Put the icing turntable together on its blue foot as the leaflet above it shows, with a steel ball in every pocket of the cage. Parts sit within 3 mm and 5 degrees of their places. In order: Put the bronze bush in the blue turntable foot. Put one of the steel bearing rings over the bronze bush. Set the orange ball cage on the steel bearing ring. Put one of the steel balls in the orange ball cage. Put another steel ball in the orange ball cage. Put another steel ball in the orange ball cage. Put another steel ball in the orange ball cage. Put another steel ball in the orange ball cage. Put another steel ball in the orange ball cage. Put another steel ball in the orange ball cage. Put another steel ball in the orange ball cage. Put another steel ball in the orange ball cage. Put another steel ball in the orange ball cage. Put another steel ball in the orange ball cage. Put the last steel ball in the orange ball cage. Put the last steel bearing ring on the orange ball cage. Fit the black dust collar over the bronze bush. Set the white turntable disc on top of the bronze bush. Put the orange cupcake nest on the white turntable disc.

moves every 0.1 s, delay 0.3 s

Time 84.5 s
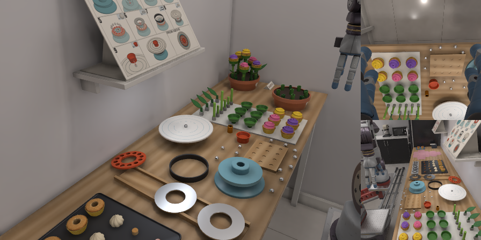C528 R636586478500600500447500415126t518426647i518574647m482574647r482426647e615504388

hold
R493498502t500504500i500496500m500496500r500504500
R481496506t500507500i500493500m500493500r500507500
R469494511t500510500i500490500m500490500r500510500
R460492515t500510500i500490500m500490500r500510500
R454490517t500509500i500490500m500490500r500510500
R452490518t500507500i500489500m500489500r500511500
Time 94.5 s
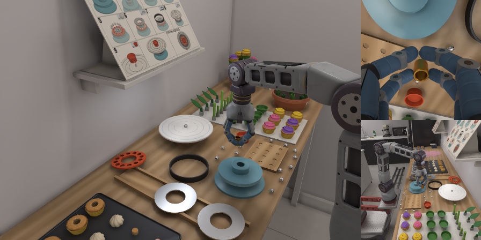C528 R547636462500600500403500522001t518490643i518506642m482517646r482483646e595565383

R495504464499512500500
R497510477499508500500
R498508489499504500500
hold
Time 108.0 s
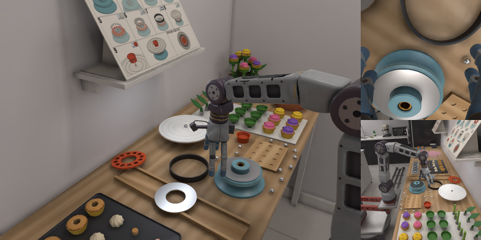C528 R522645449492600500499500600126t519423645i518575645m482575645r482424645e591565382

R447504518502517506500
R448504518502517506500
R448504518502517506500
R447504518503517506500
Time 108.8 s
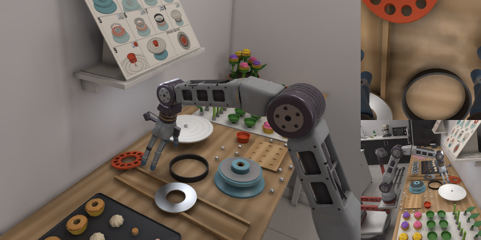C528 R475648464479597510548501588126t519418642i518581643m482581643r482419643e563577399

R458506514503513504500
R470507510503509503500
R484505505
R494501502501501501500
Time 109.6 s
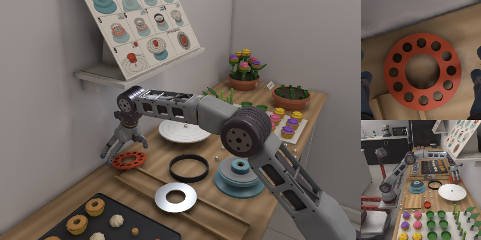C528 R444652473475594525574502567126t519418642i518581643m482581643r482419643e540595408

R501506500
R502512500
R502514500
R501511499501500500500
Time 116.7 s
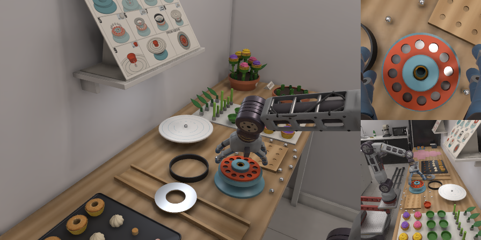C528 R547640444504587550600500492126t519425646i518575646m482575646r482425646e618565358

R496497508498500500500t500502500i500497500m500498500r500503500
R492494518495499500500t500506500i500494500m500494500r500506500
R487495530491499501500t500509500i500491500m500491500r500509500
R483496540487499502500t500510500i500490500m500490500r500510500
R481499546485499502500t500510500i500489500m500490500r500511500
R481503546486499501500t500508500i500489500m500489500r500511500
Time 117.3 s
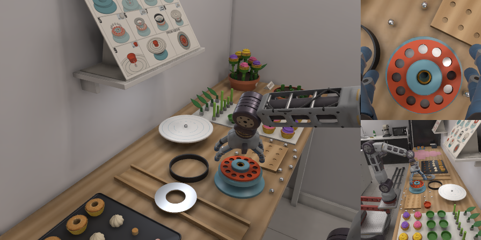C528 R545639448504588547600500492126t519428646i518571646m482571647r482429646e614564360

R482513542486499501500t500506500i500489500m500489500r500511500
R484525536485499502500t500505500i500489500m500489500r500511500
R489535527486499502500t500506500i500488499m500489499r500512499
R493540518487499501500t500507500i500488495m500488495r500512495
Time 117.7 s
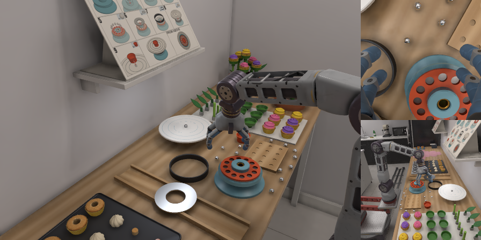C528 R537638465502596528600500494102t519441646i518558646m482559647r482442646e596564377

R497536509490499501500t500508500i500488490m500488491r500512490
R499528504493500501500t500509499i500489486m500489487r500511486
R500514500t500509496i500490489m500490489r500510489
R500505500t500509492i500490493m500490492r500510493
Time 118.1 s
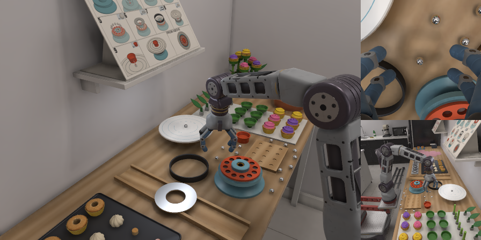C528 R531652477501600506600500495080t519448646i518544645m482545645r482456645e584569397

Rt500509489i500490498m500490497r500510498
Rt500509488i500494499m500491499r500506499
Rt500510492i500495500m500495500r500505500
Rt500509496i500495500m500495500r500505500
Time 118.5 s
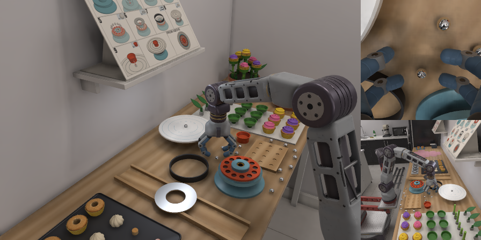C528 R531660477500600500600500495055t519460643i518530631m482531632r482470631e581571402

Rt500507499
Rt500506500
R500502499t500506500i500497500m500497500r500503500
R500508498t500505500i500495500m500495500r500505500
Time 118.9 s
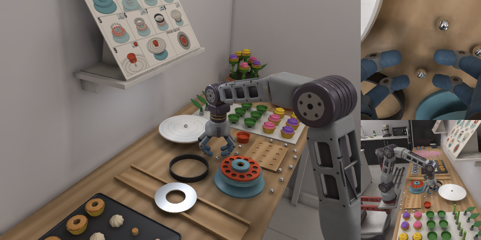C528 R531660478500600500600500495035t519472631i518523631m482522631r482477631e581571401

R500514498t500504500i500495500m500495500r500505500
R500513498t500504500i500495500m500495500r500505500
R500507499t500504500i500495500m500495500r500505500
Rt500504500i500495500m500495500r500505500
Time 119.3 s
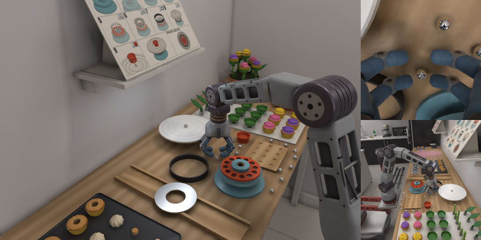C528 R531661477500600500600500495023t519479631i518518631m482518631r482482631e581571401

Rt500504500m500500499r500500499
Rt500505499m500500499r500499499
R500500500t500505499
R501491499t500500499i500498499m500497499r500503499
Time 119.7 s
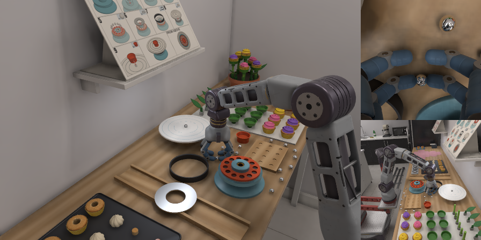C528 R531664477500600500600500495013t519484631i518512631m482514631r482486631e581571402

R504479496t500500498i500495497m500494497r500507497
R513469487t500501498i500493496m500492496r500509496
R523464478i500495497
R530467470r500507497
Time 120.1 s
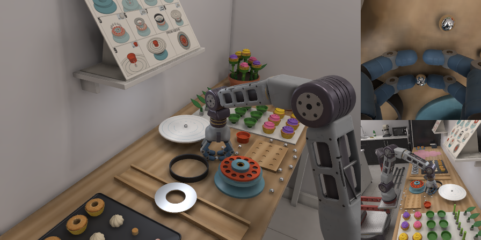C528 R531663477500600500600500495006t519489630i518510631m482515631r482485631e581571401

R534475466
R534485465
R530494469
R519504481
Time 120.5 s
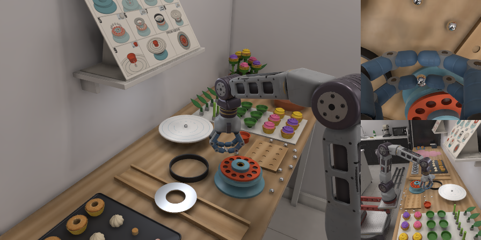C528 R540649468500600501600500495000t519489628i518504627m482514630r482487630e590567390

R508511493
R501510498
hold
R500500500
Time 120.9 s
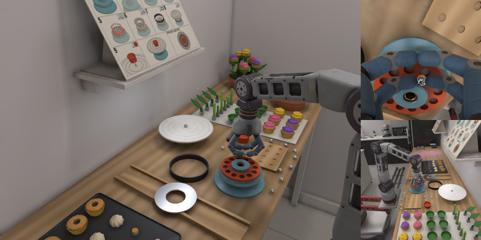C528 R552646456500600501600500495000t519489628i518504627m482514630r482487630e599564376

hold
Rm500493497
R501501500t500498501i500503501m500496498r500504498
Rt500494502i500510503m500501500r500498500
R501501499t500492502i500514503m500505500r500494500
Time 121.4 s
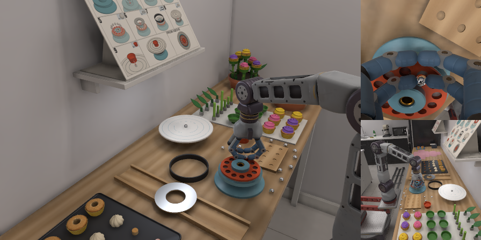C528 R553649456500600500600500495000t519489628i518504627m482514630r482487630e599564376

R501498500i500512502m500506500
R504490502501498500500i500508501r500495500
R510484505502496500500t500498500m500502500r500498500
R524488513505492500500t500499500
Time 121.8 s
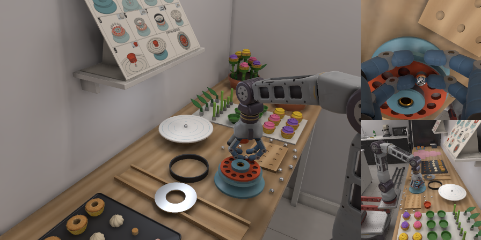C528 R553649456500600500600500495015t519483630i518514630m482516630r482483630e599564376

R537496520508487500500
R544503523510485500500
R545508524510484501500
R545510525510484502500
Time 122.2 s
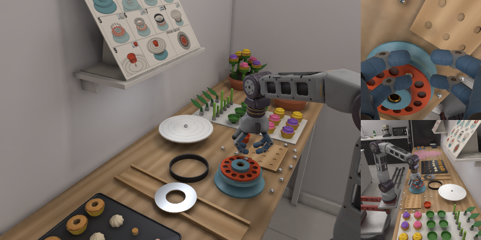C528 R561644460500600505600500504023t519480630i518520630m482520630r482480630e601564374

R545511524511485502500
R545512524511485502500
R544512524510484503500
R544514524509484503500
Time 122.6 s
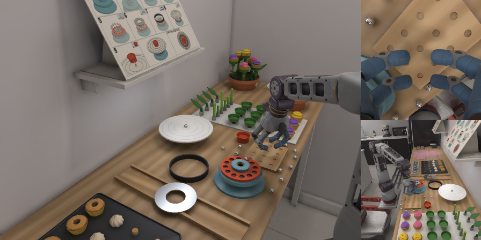C528 R579647472494598519596501528023t519480630i518520630m482520630r482480630e603563370

R542514522509485503500
R533515518507488503500
R523515512505492502500
R512510506503496501500
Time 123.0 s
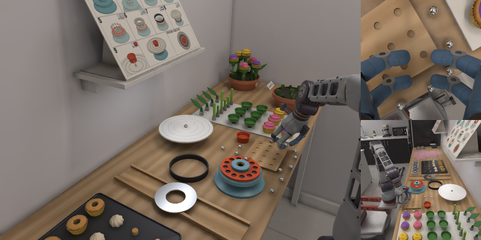C528 R598653483483594530587501549023t519480630i518520630m482520630r482480630e604564373

hold
hold
hold
hold
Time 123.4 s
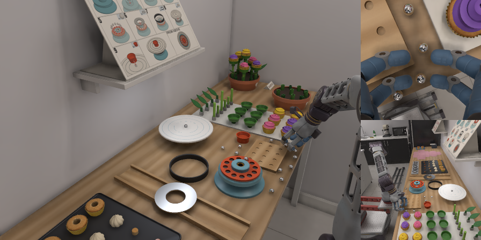C528 R606658488476591533582500557023t519480630i518520630m482520630r482480630e606564381

R500507499t500504500i500497500m500497500r500503500
R500514498t500506500i500495500m500495500r500504500
R500512499r500504500
R500506500t500503500i500495500m500495500r500504500
Rt500502500i500495500m500495500r500504500
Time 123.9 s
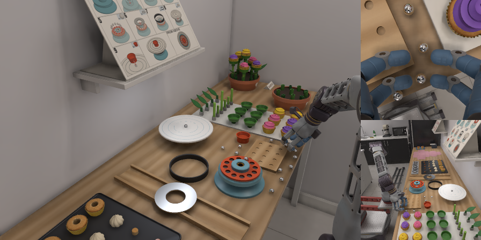C528 R606659487477591533582500557022t519481630i518519630m482519630r482481630e606564381

R500501500t500502500i500495500m500495500r500502500
Rt500503500m500501500r500499500
R499500500t500499499i500499499m500498499r500502499
R495495498499500499500t500500499i500497498m500495498r500506498
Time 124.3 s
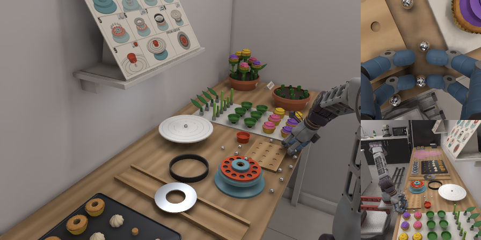C528 R606662487477591533582500557011t519486631i518513630m482514630r482485630e606564382

R487490494498501499500t500501498i500495497m500492497r500508497
R473487488496502498500
R461487483494503496500t500502499
R455486481492503495500m500493496
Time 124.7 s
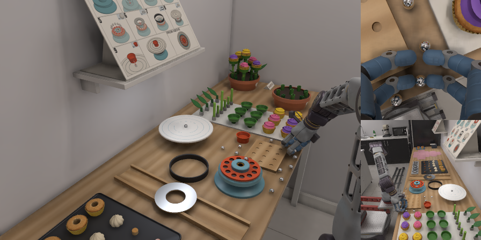C528 R605661487477592533582500557007t519487630i518510630m482514631r482485630e606564381

R453487480492503495500
R453487480492503496500
R453488480491504496500
R453488480491504496500
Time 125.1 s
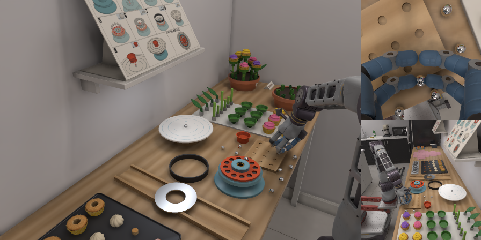C528 R591656480484595526584500554000t519490628i518506627m482513631r482486630e603564374

R452488480491503496500
R452489480491503496500
R453490481491503496500
R457493482492503497500
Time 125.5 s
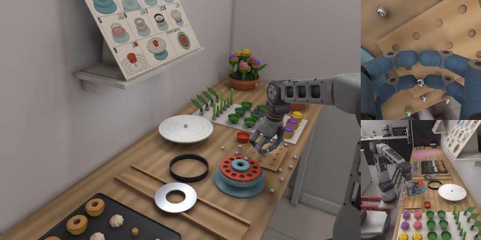C528 R571651470492598515587499550000t519490628i518506627m482513630r482485630e602563373

R464497485493503498500
R477504490
R489509496498501500500
R497506499
